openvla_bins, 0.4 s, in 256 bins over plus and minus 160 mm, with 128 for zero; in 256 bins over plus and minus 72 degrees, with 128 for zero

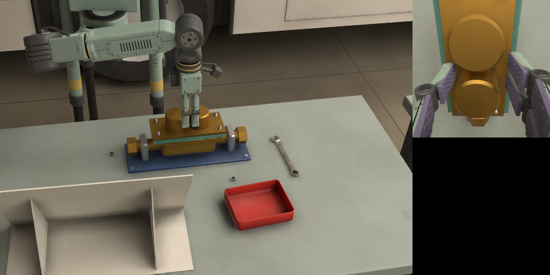R -49 -64 1594, -3 76 65, 20 64 -74, 58. Base. Camera 1130, 3 -76 -65

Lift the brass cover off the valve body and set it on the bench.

128 136 135 128 128 128 123 128 128 128
